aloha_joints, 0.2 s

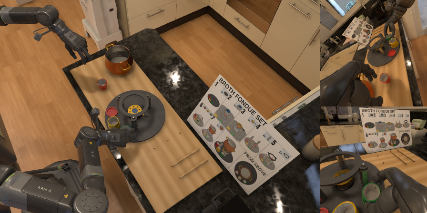R joints 81 52 -110 124 17 -71 146, 468 -170 59, 37 43 -83, 77 -64 1, 41, tips 15 19 124, 24 76 125, 6 75 125, -10 43 56, -22 42 51. L joints 82 63 -75 107 100 -60 -20, 454 209 189, 3 -4 -100, -49 87 -5, 46, tips 15 -16 124, 24 -78 126, 7 -77 125, -10 -40 66, -22 -39 59. Torso joints 386. Base. Camera 312 -687 1074, 30 45 -84, 84 -54 0
[1.427, 1.095, -1.317, 1.861, 1.753, -1.044, -0.348, 0.48, 0.015, -0.016, 0.124, 0.024, -0.078, 0.126, 0.007, -0.077, 0.125, -0.010, -0.040, 0.066, -0.022, -0.039, 0.059, 1.408, 0.903, -1.917, 2.164, 0.292, -1.232, 2.555, 0.43, 0.015, 0.019, 0.124, 0.024, 0.076, 0.125, 0.006, 0.075, 0.125, -0.010, 0.043, 0.056, -0.022, 0.042, 0.051, 0.386, 0.000, 0.000, 0.000]

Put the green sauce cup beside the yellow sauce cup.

[1.427, 1.095, -1.318, 1.861, 1.753, -1.044, -0.348, 0.48, 0.015, -0.016, 0.124, 0.024, -0.078, 0.126, 0.007, -0.077, 0.125, -0.010, -0.040, 0.066, -0.021, -0.039, 0.059, 1.405, 0.902, -1.918, 2.163, 0.291, -1.231, 2.556, 0.42, 0.015, 0.018, 0.124, 0.024, 0.077, 0.125, 0.006, 0.076, 0.125, -0.011, 0.043, 0.056, -0.022, 0.042, 0.051, 0.386, 0.000, 0.000, 0.000]
